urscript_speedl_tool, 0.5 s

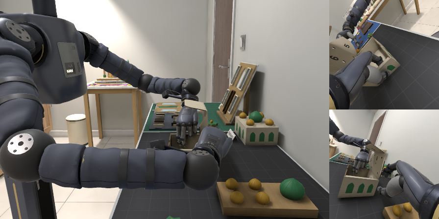R 109 271 617, 8 66 75, 44 -70 56, 39, tips 15 20 124, 23 74 125, 6 74 125, -10 40 66, -22 39 59. L 64 337 833, 3 100 -5, 27 4 96, 3, tips 18 -40 123, 23 -59 124, 8 -57 122, -10 -44 55, -23 -41 50. Base. Camera 378, 0 24 97, 100 2 0

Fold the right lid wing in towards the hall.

speedl(in_tool([0.069, 0.062, 0.056, 0.00, 0.00, 0.00]), a=5) # right
rq_move(151) # right
set_thumb([0.000, 0.000, 0.000]) # right
set_index([0.000, 0.000, 0.000]) # right
set_middle([0.000, 0.000, 0.000]) # right
set_ring([0.000, 0.000, 0.000]) # right
set_little([0.000, 0.000, 0.000]) # right
speedl(in_tool([0.000, 0.000, 0.000, 0.00, 0.00, 0.00]), a=5) # left
rq_move(255) # left
set_thumb([0.000, 0.000, 0.000]) # left
set_index([0.000, 0.000, 0.000]) # left
set_middle([0.000, 0.000, 0.000]) # left
set_ring([0.000, 0.000, 0.000]) # left
set_little([0.000, 0.000, 0.000]) # left
set_base([0.000, 0.000, 0.000])
